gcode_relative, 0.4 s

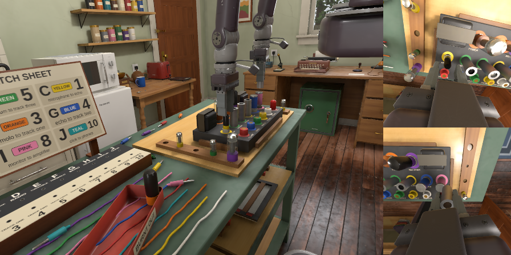R 404 -243 182, 0 0 -100, 20 -98 0, 28. L 400 88 135, 1 0 -100, 0 -100 0, 39. Base. Camera 48 767 372, 55 -75 -36, -82 -57 -6

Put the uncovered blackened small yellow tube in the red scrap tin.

T1 G91 G1 X0.0 Y0.0 Z0.0 A0.0 B0.0 C0.0 S17.9
T2 G91 G1 X-0.5 Y-0.6 Z-32.7
